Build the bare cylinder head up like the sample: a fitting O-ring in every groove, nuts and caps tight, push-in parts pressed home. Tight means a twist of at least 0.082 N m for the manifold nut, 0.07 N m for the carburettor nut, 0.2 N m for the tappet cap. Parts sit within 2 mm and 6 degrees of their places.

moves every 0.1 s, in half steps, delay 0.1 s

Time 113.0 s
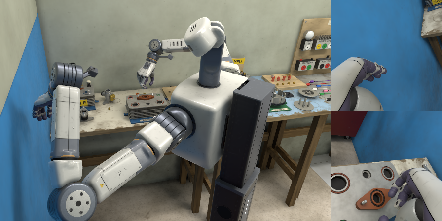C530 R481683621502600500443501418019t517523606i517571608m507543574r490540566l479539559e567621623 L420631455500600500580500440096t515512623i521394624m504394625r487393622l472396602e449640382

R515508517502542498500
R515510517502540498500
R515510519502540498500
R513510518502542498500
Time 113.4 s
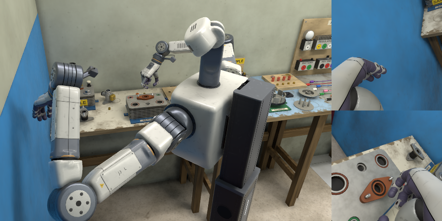C530 R485685625504600501422503438019t517523606i517571608m507543574r490540566l479539559e576621623 L420631454500600500580500440096t515512623i521394624m504394625r487393622l472396602e449640382

R513510517503542496500
R515512517503540496500e534494494
R515512517502540498500
R515512517502540498500
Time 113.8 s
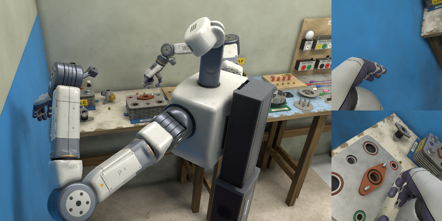C530 R488687628506600501407506463019t517523606i517571608m507543574r490540566l479539559e583621622 L420630455500600500580500440096t515512623i521394624m504394625r487393622l472396602e449640382

R513512517502542498500e529512495
R513510518504542499500
R513512517504540499500
R515510517505542497500e521508496
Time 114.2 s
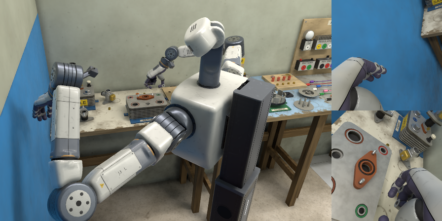C530 R490690632507600501401507491019t517523606i517571608m507543574r490540566l479539559e588623621 L420631455500600500580500440096t515512623i521394624m504394625r487393622l472396602e449640382

R515512517503542496500e517512497
R513512517504542499500
R513512517504540499500
R513510517505542497500
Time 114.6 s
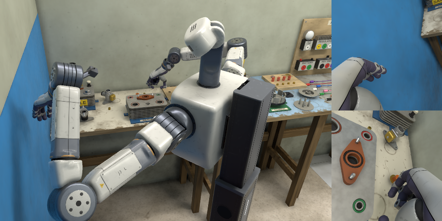C530 R493692635509600501402509520019t517523606i517571608m507543574r490540566l479539559e592624620 L420630455500600500580500440096t515512623i521394624m504394625r487393622l472396602e449640382

R515512517505542497500
R515512517504542499500
R515512517504542499500
R513512517505542497500
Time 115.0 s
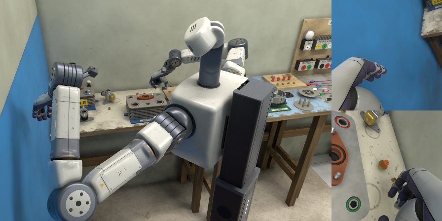C530 R497694639511599501413509548019t517523606i517571608m507543574r490540566l479539559e593625620 L420631454500600500580500440096t515512623i521394624m504394625r487393622l472396602e449640382

R511512516507540497500
R513514517507540497500
R513514517506542499500
R514514515504542499500
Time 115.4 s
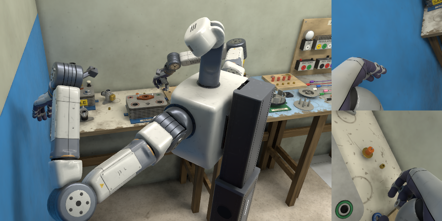C530 R500697642513599502430508571019t517523606i517571608m507543574r490540566l479539559e592625620 L420631454500600500580500440096t515512623i521394624m504394625r487393622l472396602e449640382

R512514514507540497500
R511516516507540497500
R512516514507540497500
R512518514507542497500
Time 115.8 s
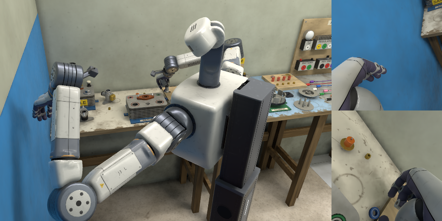C530 R502700645515599502453505588019t517523606i517571608m507543574r490540566l479539559e587626621 L420631455500600500580500440096t515512623i521394624m504394625r487393622l472396602e449640382

R510518512507540497500
R507518509506536499500
R505516507506532499500
R503514505504526499500
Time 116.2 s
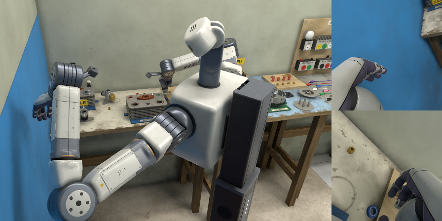C530 R504703648516599502479502598019t517523606i517571608m507543574r490540566l479539559e581626622 L420631455500600500580500440096t515512623i521394624m504394625r487393622l472396602e449640382

R502512502504520499500
hold
hold
hold
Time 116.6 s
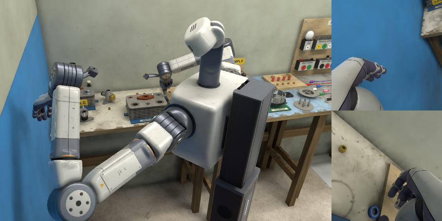C530 R504705648517599502490499600019t517523606i517571608m507543574r490540566l479539559e577627623 L420631455500600500580500440096t515512623i521394624m504394625r487393622l472396602e449640382

R504516501498500500500
R508534501
R510546502
R508544501e494506501
R506534501
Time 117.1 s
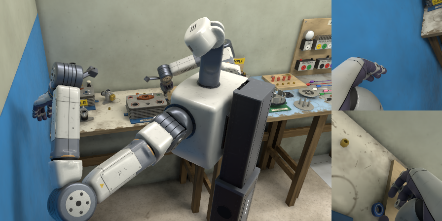C530 R506711648517598501490500600019t517523606i517571608m507543574r490540566l479539559e576629623 L420631455500600500580500440096t515512623i521394624m504394625r487393622l472396602e449640382

R502520500
R502512498i500501500
hold
hold
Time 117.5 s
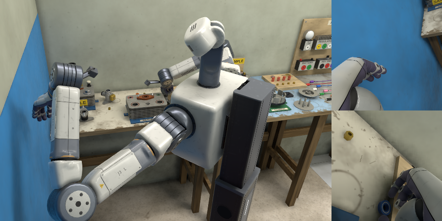C530 R506715648517599502490499600019t517523606i517571608m507543574r490540566l479539559e575630623 L420631454500600501580500440096t515512623i521394624m504394625r487393622l472396602e449640382

hold
R502498500
R500486500
R498470502
R494460499498500500500
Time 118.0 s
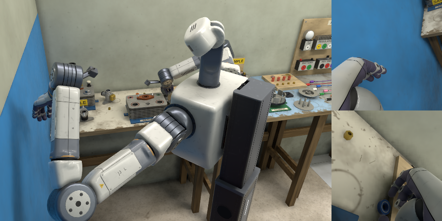C530 R506714648517598502490500600020t517523606i517572608m507543574r490540566l479539559e575629623 L420631455500600500580500440096t515512623i521394624m504394625r487393622l472396602e449640382

R494462497498500498500
R496470499
R498484500
hold
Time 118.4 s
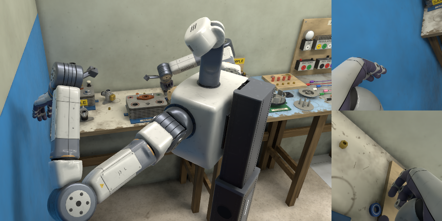C530 R505707648518598501490501600020t517523606i517572608m507543574r490540566l479539559e577627623 L420631454500600500580500440096t515512623i521394624m504394625r487393622l472396602e449640382

hold
hold
R498494502500500498500
R498490502501500494500
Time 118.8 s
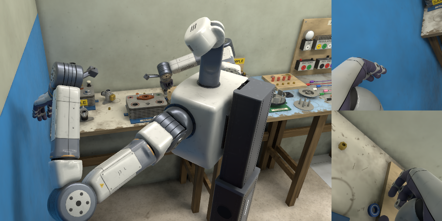C530 R505706648518598501490501600020t517523606i517572608m507543574r490540566l479539559e577627623 L420630454500600500580500440096t515512623i521394624m504394625r487393622l472396602e449640382

R494494501502500486500
R492500501504500478500
R492504499502500478500
R494504499503500484500
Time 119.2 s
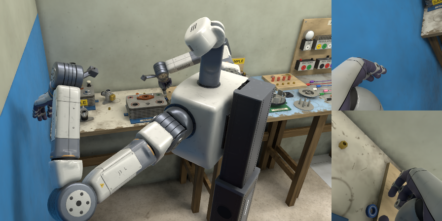C530 R504705648528596503490500600020t517523606i517572608m507543574r490540566l479539559e572626623 L420630455500600500580500440096t515512623i521394624m504394625r487393622l472396602e449640382

R498504500502500490500
hold
R500500500
hold
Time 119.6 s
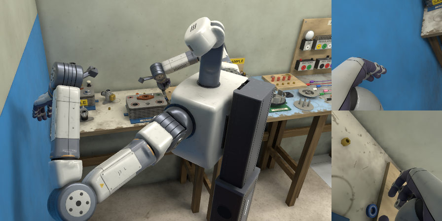C530 R504706648534594503490500600020t517523606i517572608m507543574r490540566l479539559e567626623 L420630455500600500580500440096t515512623i521394624m504394625r487393622l472396602e449640382

hold
R504516501500500498500e488500500
R508532501501500494500
R512544502503500492500
R512544502503500492500
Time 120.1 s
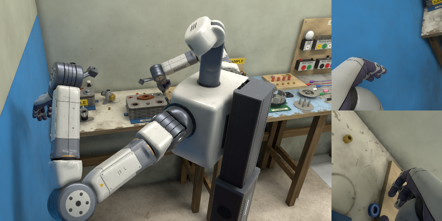C530 R505708648536593504490500600020t517523606i517572608m507543574r490540566l479539559e565626623 L420630454500600500580500440096t515512623i521394624m504394625r487393622l472396602e449641382

R508532499
R504520499
R504510501
hold
